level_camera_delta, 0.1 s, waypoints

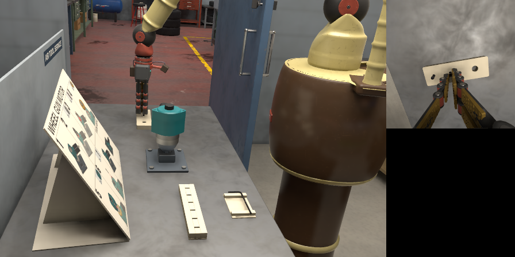R -159 483 1319, 0 100 1, 2 1 -100, 7. Base. Camera 527, 3 39 92, 100 -8 0

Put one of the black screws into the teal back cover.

R500470500500500501494 B501500500
